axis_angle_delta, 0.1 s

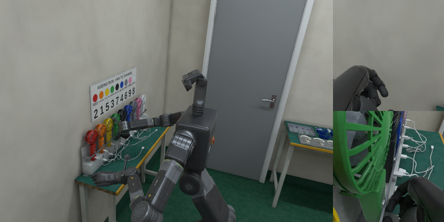R 624 -291 94, 53 1 -85, -10 -99 -7, 2, tips 18 35 107, 19 57 109, 7 45 62, -10 43 56, -22 42 51. L 442 250 161, 67 -33 -67, -67 -66 -34, 12, tips 18 -28 107, 17 -66 108, 6 -44 74, -10 -40 66, -22 -39 60. Base. Camera -201 1169 1023, 28 -88 -38, -94 -32 7

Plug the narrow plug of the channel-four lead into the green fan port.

right position: 0.1 0.0 -0.1; rotation: 0.01 0.03 1.00 1.4; gripper: 0.3; thumb: -0.1 -0.2 0.0; index: 0.0 0.1 0.0; middle: 0.0 0.0 0.0; ring: 0.0 0.0 0.0; little: 0.0 0.0 0.0
left position: 0.0 0.0 0.0; rotation: -0.87 0.49 0.11 0.1; thumb: 0.0 0.0 0.0; index: 0.0 0.0 0.0; middle: 0.0 0.0 0.0; ring: 0.0 0.0 0.0; little: 0.0 0.0 -0.1
base: 0.0 0.0 0.0
